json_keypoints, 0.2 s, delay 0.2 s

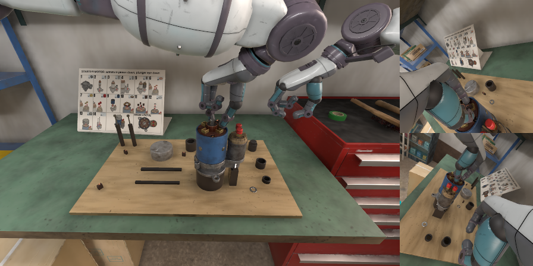R 734 -251 206, 0 0 -100, 23 97 0, 7, tips 24 39 134, 26 78 136, 9 54 93. L 678 -35 227, 2 9 -100, -62 -78 -8, 5, tips 22 -39 153, 23 -76 155, 9 -54 85. Base. Camera 256 2 437, 86 2 -52, 2 -100 0
{"right": {"points": [733.9, -249.9, 326.2, 730.7, -263.5, 206.3, 736.8, -237.6, 206.1], "thumb": [24.1, 39.0, 133.5], "index": [26.2, 77.6, 135.7], "middle": [8.8, 54.3, 92.5]}, "left": {"points": [675.6, -46.3, 346.4, 670.2, -45.2, 225.8, 685.9, -25.6, 228.0], "thumb": [21.6, -39.4, 153.3], "index": [23.5, -76.3, 155.3], "middle": [8.7, -53.8, 85.5]}, "base": [0.0, 0.0, 0.000]}

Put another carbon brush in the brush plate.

{"right": {"thumb": [24.2, 39.0, 133.5], "index": [26.0, 77.5, 135.6], "middle": [8.8, 54.4, 92.7]}, "left": {"points": [675.6, -45.3, 362.6, 670.4, -43.9, 242.1, 685.6, -24.8, 244.2], "thumb": [21.7, -39.7, 153.3], "index": [23.1, -76.5, 155.3], "middle": [8.8, -52.5, 91.3]}, "base": [-0.1, 0.0, 0.000]}
